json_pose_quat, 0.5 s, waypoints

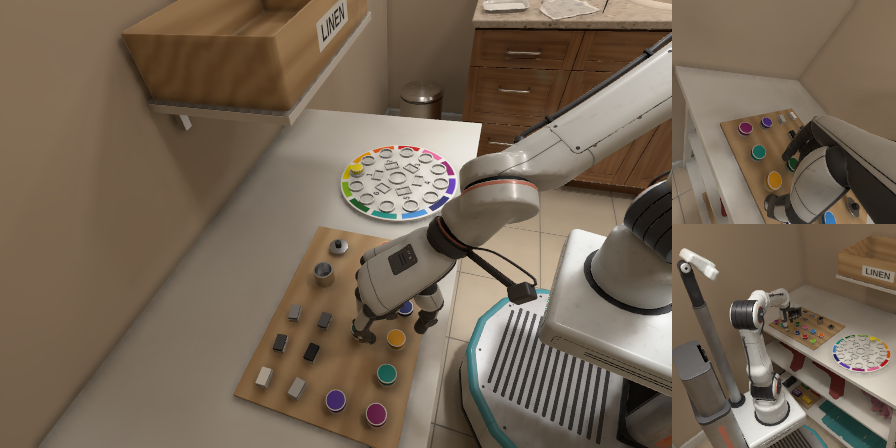R 409 394 857, 0 1 -100, 75 67 1, 41, tips 22 23 177, 21 110 178, 9 62 105, -14 57 94, -30 56 85. Camera 282 663 1438, 43 -54 -72, -85 -52 -11
{"arm": {"position": [0.409, 0.394, 0.857], "rotation": [0.002, -0.409, -0.912, -0.004], "gripper": 0.041, "thumb": [0.022, 0.023, 0.177], "index": [0.021, 0.110, 0.178], "middle": [0.009, 0.062, 0.105], "ring": [-0.014, 0.057, 0.094], "little": [-0.030, 0.056, 0.085]}}

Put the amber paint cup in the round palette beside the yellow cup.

{"arm": {"position": [0.409, 0.394, 0.835], "rotation": [0.003, -0.409, -0.912, -0.004], "gripper": 0.011, "thumb": [0.021, 0.043, 0.177], "index": [0.021, 0.089, 0.178]}}
